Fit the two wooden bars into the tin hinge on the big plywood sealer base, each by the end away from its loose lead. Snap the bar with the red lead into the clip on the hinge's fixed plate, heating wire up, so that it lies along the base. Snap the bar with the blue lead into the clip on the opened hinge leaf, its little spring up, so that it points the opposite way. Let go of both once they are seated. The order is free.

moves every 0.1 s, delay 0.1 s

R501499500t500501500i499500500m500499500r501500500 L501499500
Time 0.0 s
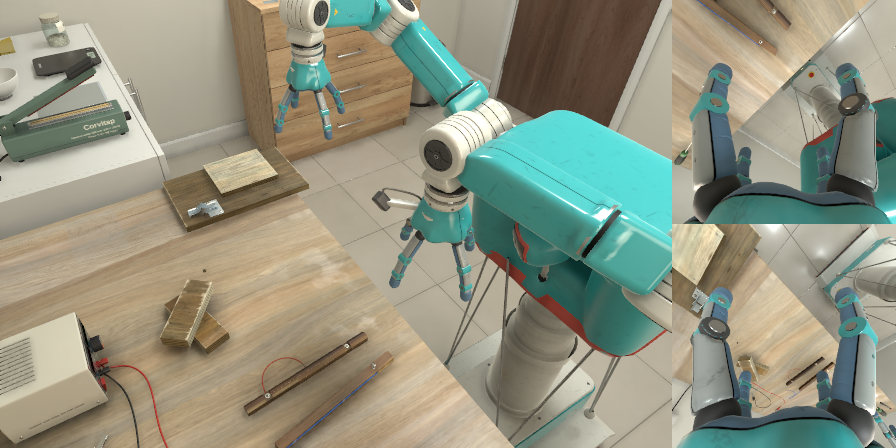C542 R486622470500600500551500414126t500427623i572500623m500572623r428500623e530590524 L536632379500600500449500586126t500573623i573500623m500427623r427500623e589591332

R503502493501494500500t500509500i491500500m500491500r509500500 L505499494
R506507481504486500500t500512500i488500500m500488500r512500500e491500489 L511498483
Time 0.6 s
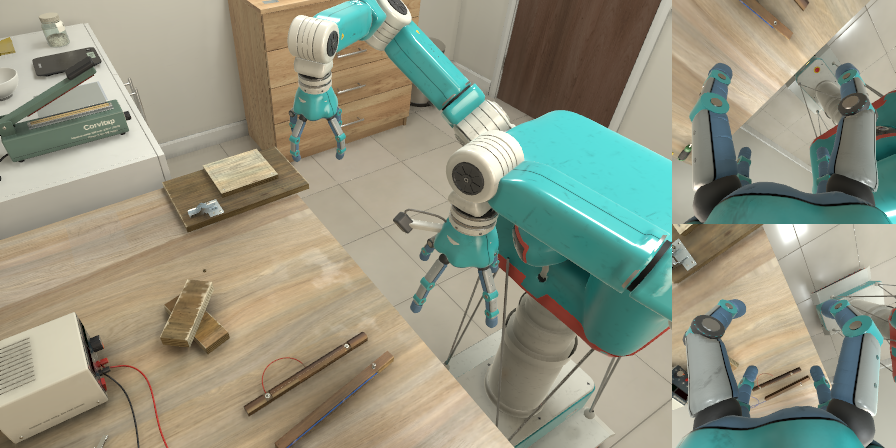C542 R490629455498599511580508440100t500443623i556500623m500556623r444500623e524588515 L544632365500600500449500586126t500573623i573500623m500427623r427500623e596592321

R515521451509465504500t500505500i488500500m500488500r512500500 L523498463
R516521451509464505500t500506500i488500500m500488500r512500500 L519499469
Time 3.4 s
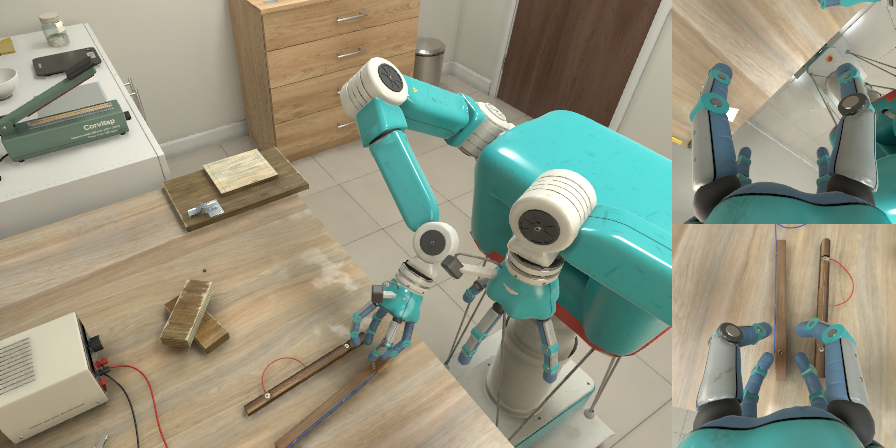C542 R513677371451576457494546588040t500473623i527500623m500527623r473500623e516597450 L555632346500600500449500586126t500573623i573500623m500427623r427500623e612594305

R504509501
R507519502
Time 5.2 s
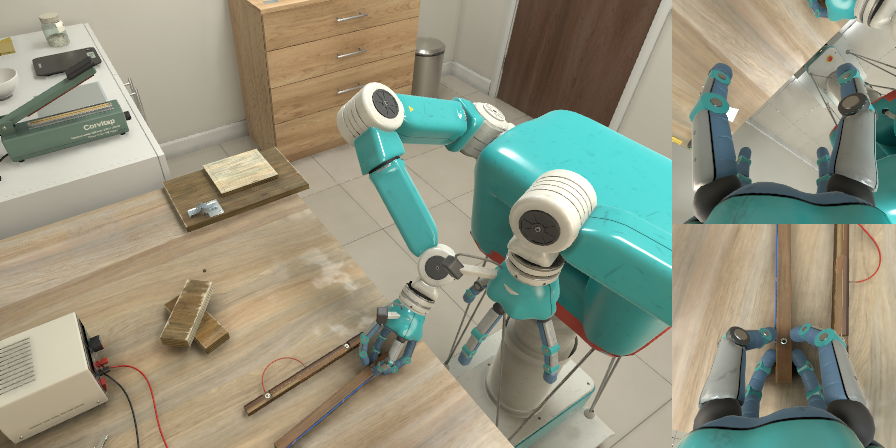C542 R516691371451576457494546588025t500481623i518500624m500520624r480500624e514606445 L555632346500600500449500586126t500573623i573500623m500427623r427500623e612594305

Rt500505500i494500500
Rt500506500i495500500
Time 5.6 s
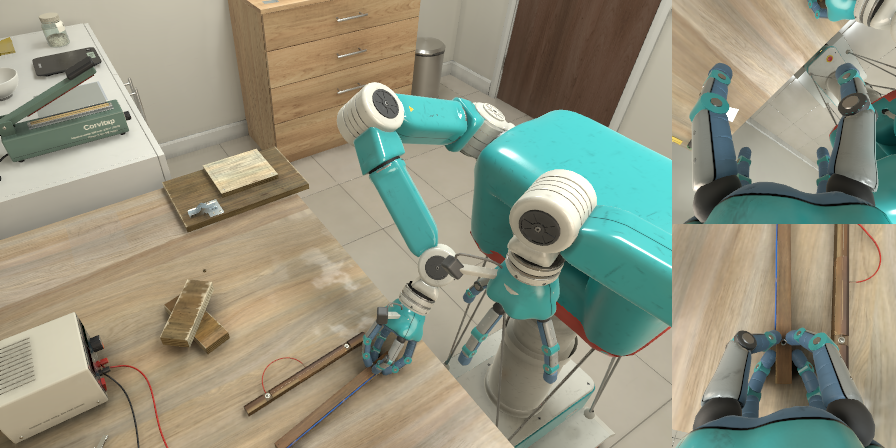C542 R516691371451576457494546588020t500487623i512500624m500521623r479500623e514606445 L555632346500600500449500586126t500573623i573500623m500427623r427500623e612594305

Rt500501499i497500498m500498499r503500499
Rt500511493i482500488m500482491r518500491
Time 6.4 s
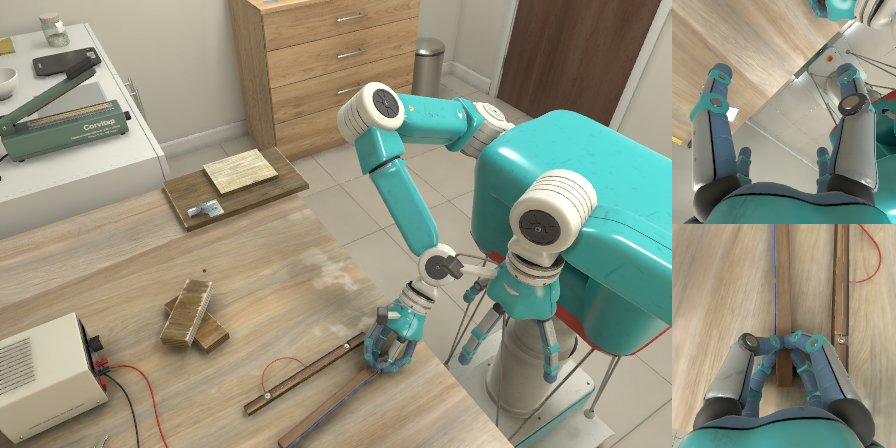C542 R516690371451576457494546589012t500493621i508500622m500518622r482500622e514606445 L555632346500600500449500586126t500573623i573500623m500427623r427500623e612594305

R495476509
R490462515e501474527
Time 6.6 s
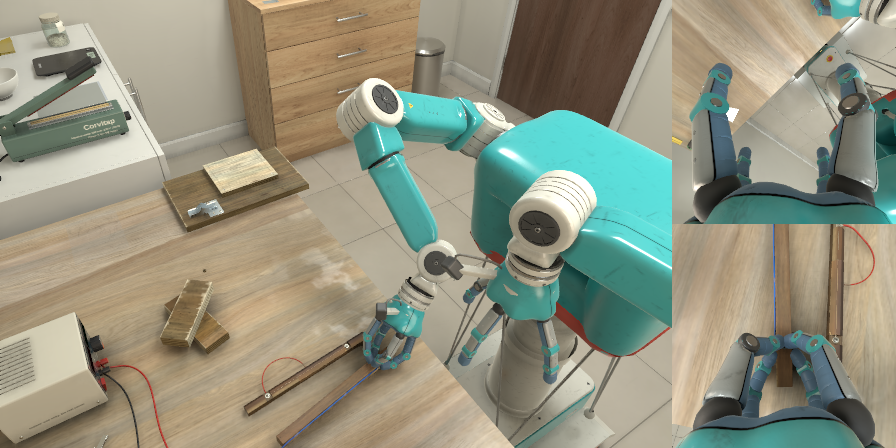C542 R515687373451576457494546589012t500493621i507500622m500518622r482500622e514604446 L555632346500600500449500586126t500573623i573500623m500427623r427500623e612594305

R487453521e502469537
R482451528500501500500i472500473e501471546
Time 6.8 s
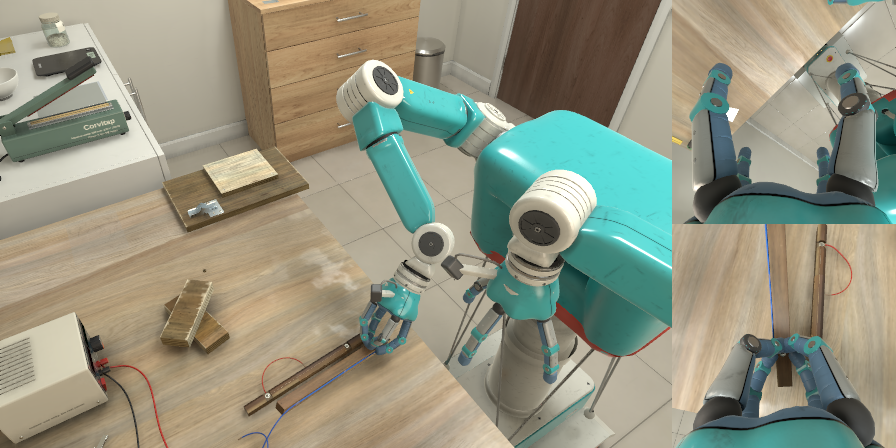C542 R513678376451576457494546588008t500496619i503500619m500517622r481500622e514599452 L555632346500600500449500586126t500573623i573500623m500427623r427500623e612594305

R477455535e501476553
R473463541500502501500e500484558
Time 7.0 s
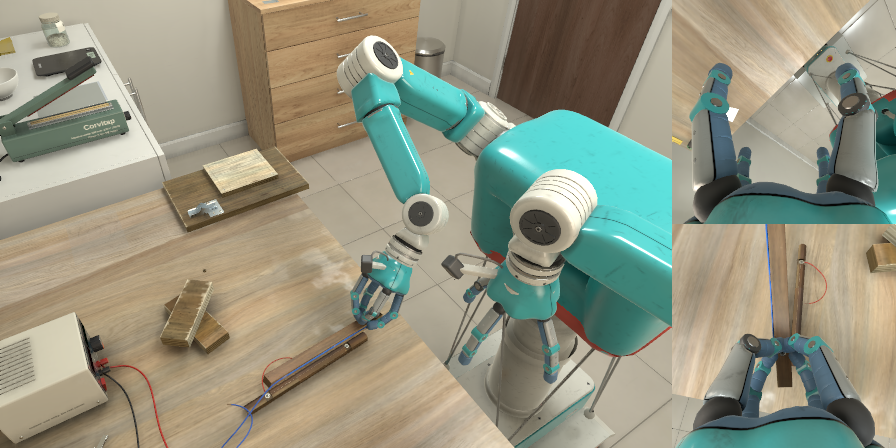C542 R508668383451576457494546589008t500496619i503500619m500517622r481500622e514592462 L555632346500600500449500586126t500573623i573500623m500427623r427500623e612594305

R470472546500503501500m499465473e500494560
R467483549500503500500m499466473e500502560
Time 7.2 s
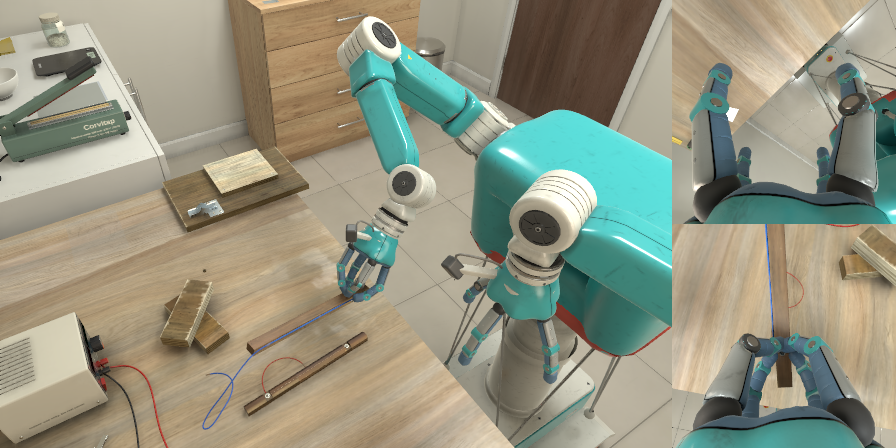C542 R502661392450576458496546589009t500495620i503500619m500517622r481500622e515588475 L555632346500600500449500586126t500573623i573500623m500427623r427500623e612594305

R466492551500503500500m499466473e501508558
R465497551500503500500m499466473e503513556
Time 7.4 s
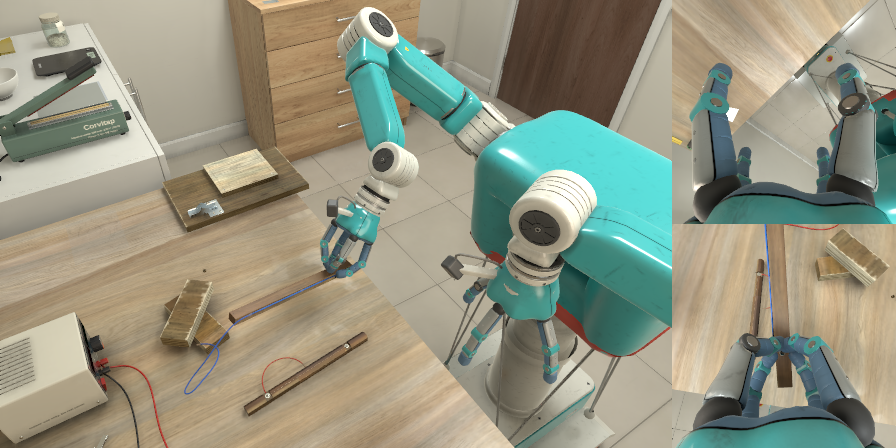C542 R494658403449576459498547588009t500494620i503500619m500517622r481500622e515589489 L555632346500600500449500586126t500573623i573500623m500427623r427500623e612595305

R466499551500503500500m499466474e506517553
R465501552501503500500m499466474e509519551
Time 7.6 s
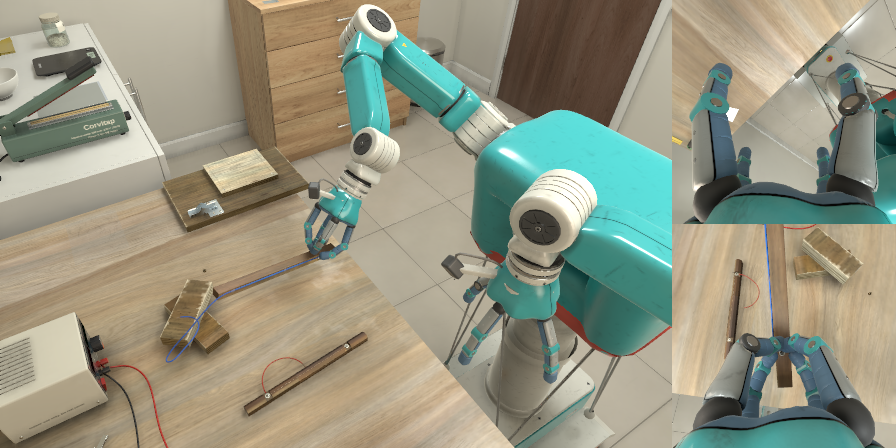C542 R487658415449576460500547588009t500494620i503500619m500517622r481500622e515591501 L555632346500600500449500586126t500573623i573500623m500427623r427500623e612594305

R465501553501503501500m499466474e512521548
R466500552500504501500m499466474e514521543
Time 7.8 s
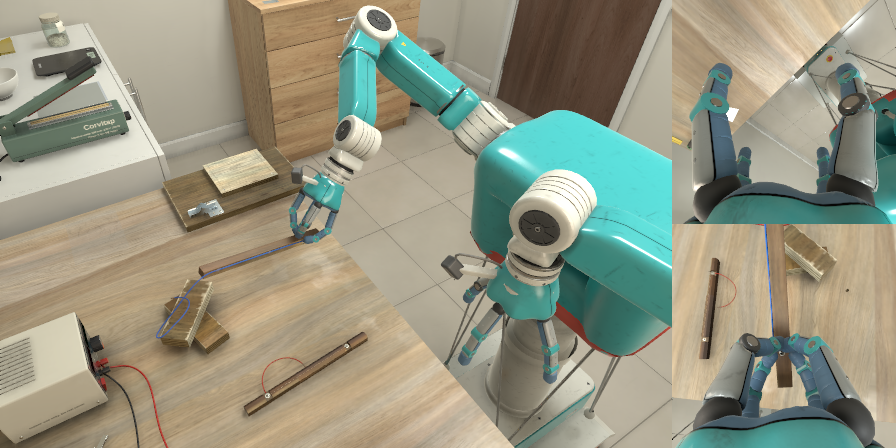C542 R479659426448576461501546589009t500494620i503500619m500517622r481500622e517596513 L555632346500600500449500586126t500573623i573500623m500427623r427500623e612594305

R466501552500504500500m499466474
R465501551500503500500m499466474
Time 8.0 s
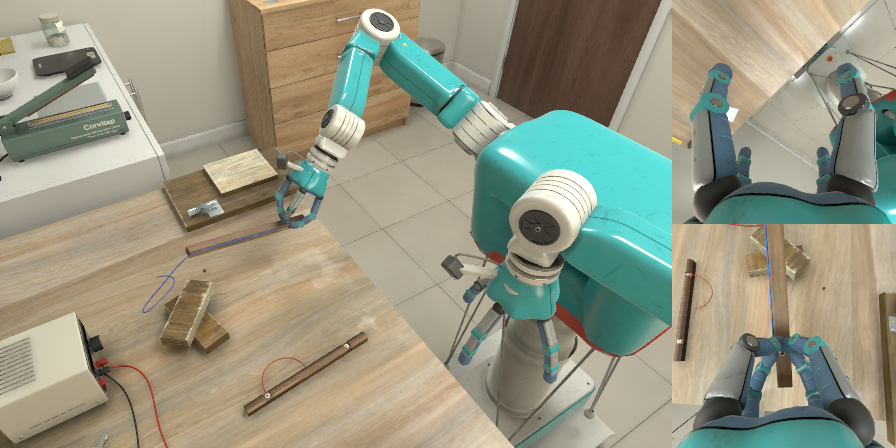C542 R471659438446576463504547588009t500494620i503500619m500517622r481500622e521600523 L555632346500600500449500586126t500573623i573500623m500427623r427500623e612594305

R465501552500503500500m499466474
R466500551500503501500m499466474
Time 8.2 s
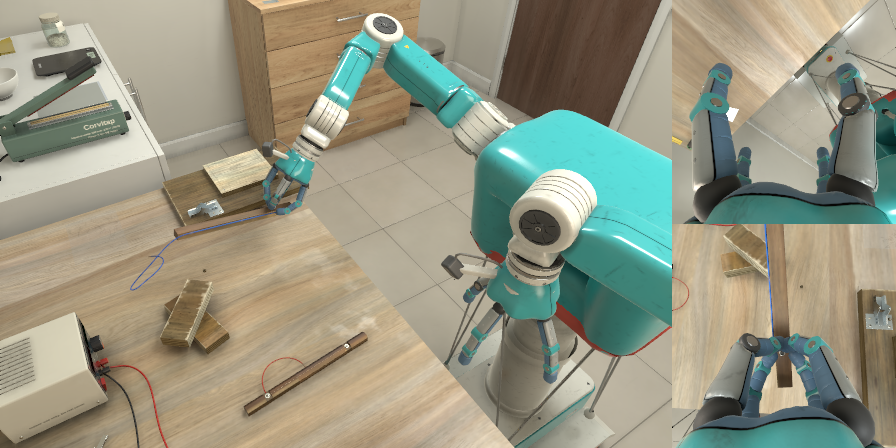C542 R463660449446576464506547588009t500494620i503500619m500517622r481500622e524605530 L555632346500600500449500586126t500573623i573500623m500427623r427500623e612594305

R468500549501503501500m499466474
R472500543501503500500m498466474
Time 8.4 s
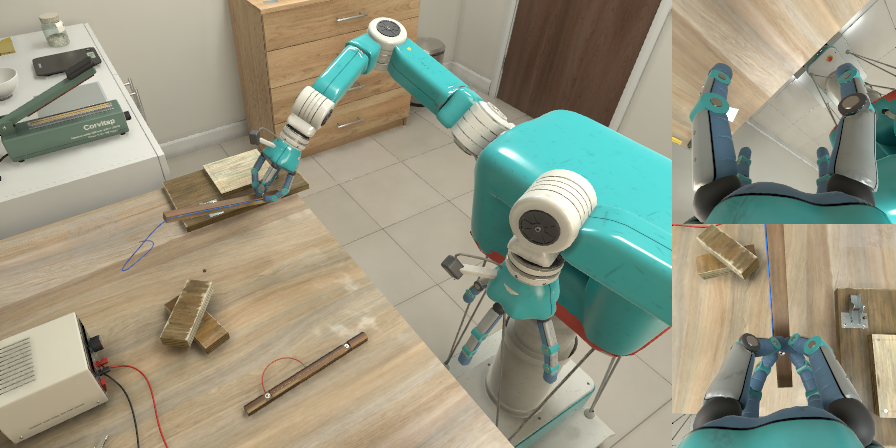C542 R456660460444575465508547588009t500494620i503500619m500517622r481500622e527609536 L555632346500600500449500586126t500573623i573500623m500427623r427500623e612594305

R477500535500502500500m498466474
R483499527500502501500m498466474
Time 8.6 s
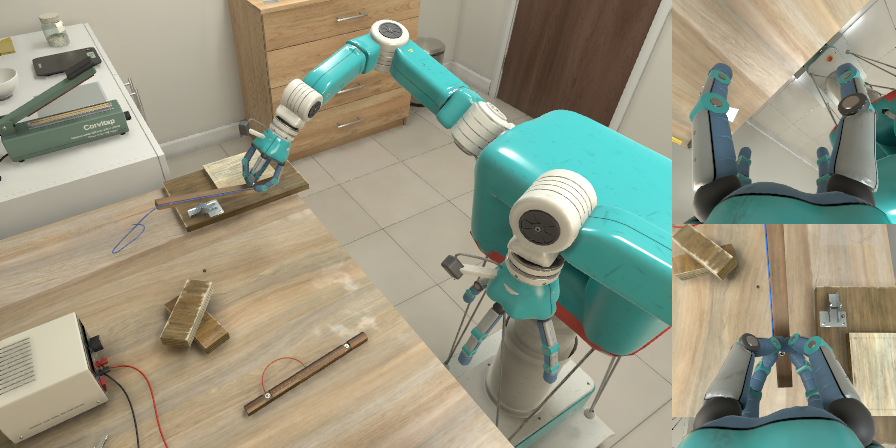C542 R449660470444576467510546588009t500494620i503500619m500517622r481500622e529612539 L555632346500600500449500586126t500573623i573500623m500427623r427500623e612594305

R488498518m498466474r537499471
R494498510m498466474r537499471
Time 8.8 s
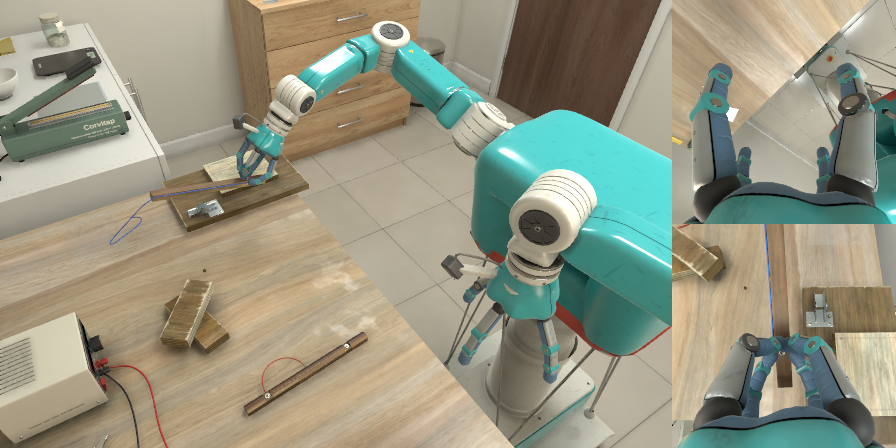C542 R446660475443576467511546588009t500494620i503500619m500517622r481500622e530613540 L555632346500600500449500586126t500573623i573500623m500427623r427500623e612594305

Rm498466474r537499471
Rm498466474r537499471
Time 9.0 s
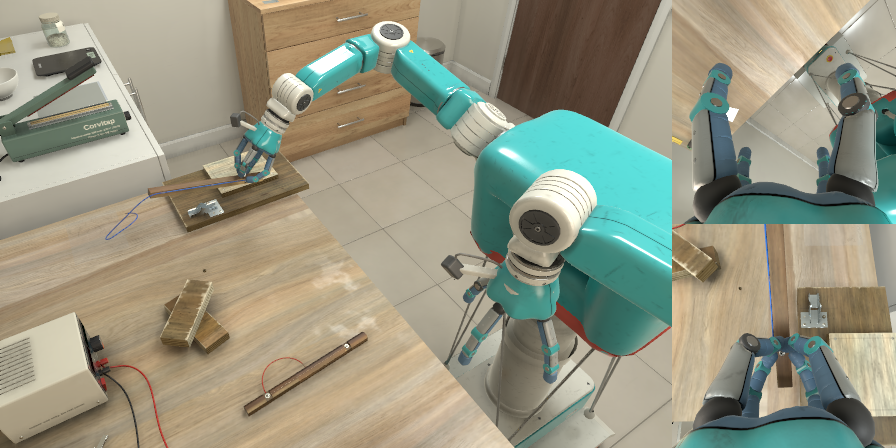C542 R445660476443576467511546588009t500494620i503500619m500517622r481500622e531613540 L555632346500600500449500586126t500573623i573500623m500427623r427500623e612594305

Rm498466474r537499471
R501499500m498466474r537499470
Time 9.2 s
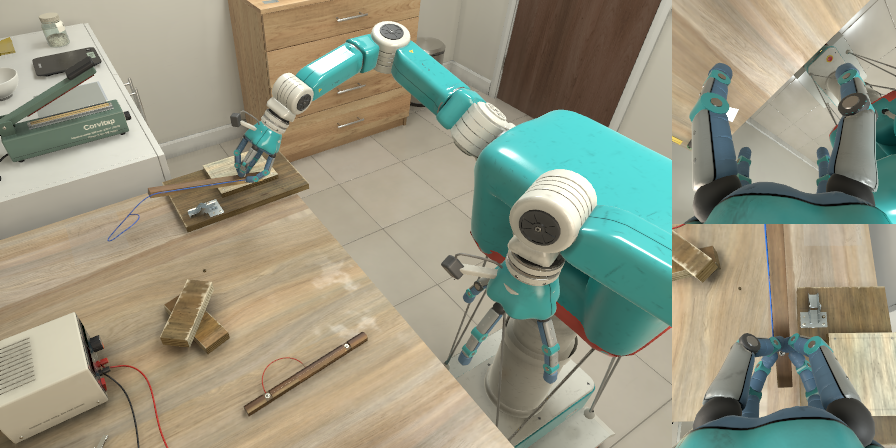C542 R445660476443575467511546588009t500494620i503500619m500517622r481500622e531613540 L555632346500600500449500586126t500573623i573500623m500427623r427500623e612594305

Rm498466474r537499470
R501499500m498466474r537499470
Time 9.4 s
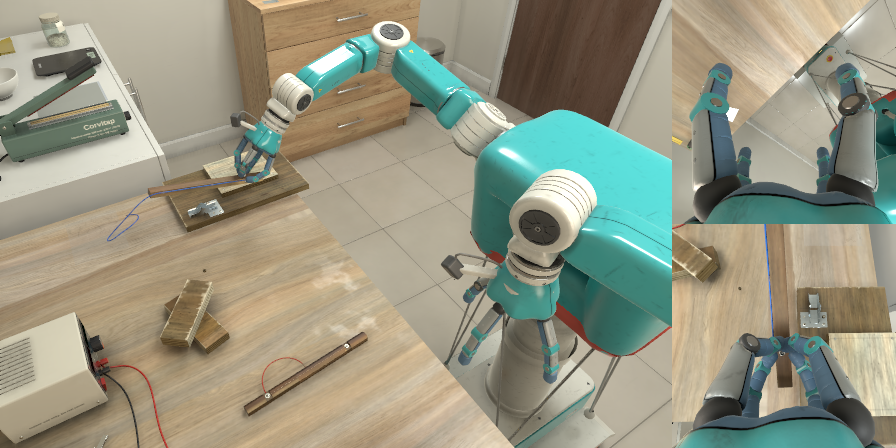C542 R445661476443575467511546588009t500494620i503500619m500517622r481500622e531613540 L555632346500600500449500586126t500573623i573500623m500427623r427500623e612594305

R502499499m498466474r538499470
Rm498466474r538499470
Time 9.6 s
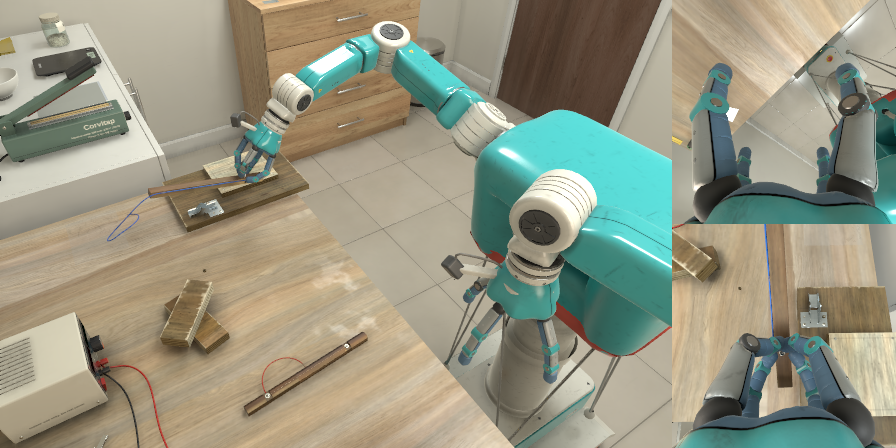C542 R445661476443575467511546588009t500494620i503500619m500517622r481500622e531613540 L555632346500600500449500586126t500573623i573500623m500427623r427500623e612594305

Rm498466474r538499470
Rm497466474r538499470
Rm497466474r538498470
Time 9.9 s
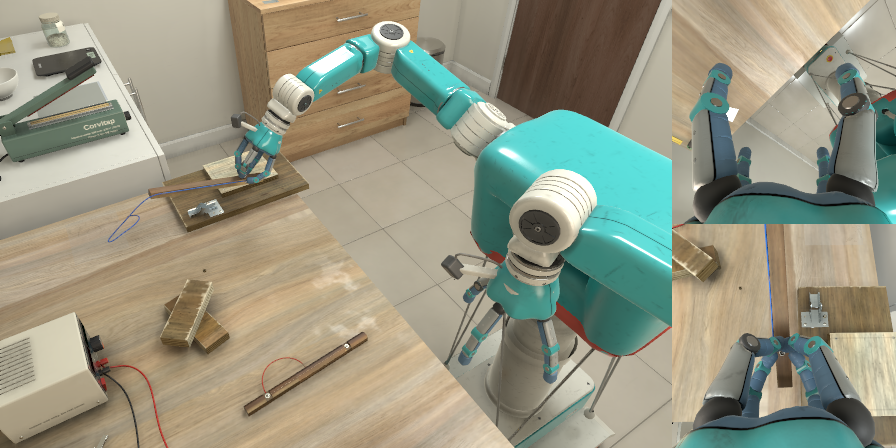C542 R445661476443576467511546588009t500494620i503500619m500517622r481500622e531613540 L555632346500600500449500586126t500573623i573500623m500427623r427500623e612594305

R492500502500499500500m497466474r538498470
R477503505500498500500m497466474r538498470
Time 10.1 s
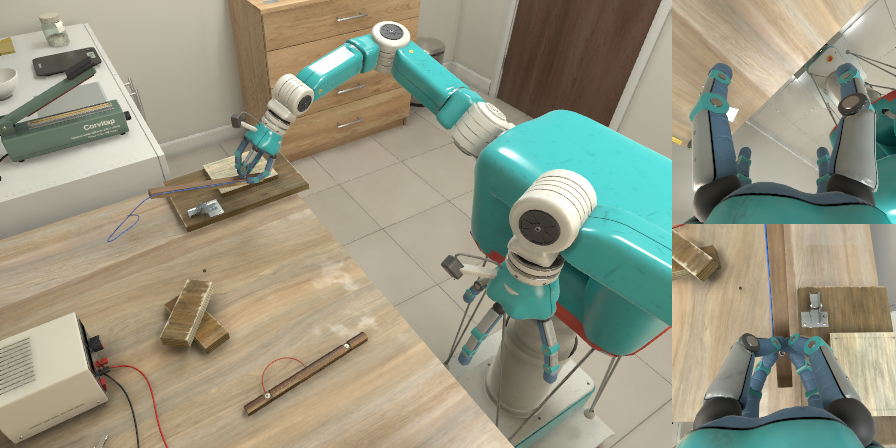C542 R445661476443576467511546588009t500494620i503500619m500517622r481500622e531613540 L555632346500600500449500586126t500573623i573500623m500427623r427500623e612594305

R462507506500497500500m497466474r538498470
R450510505499496500500m497466474r538498470
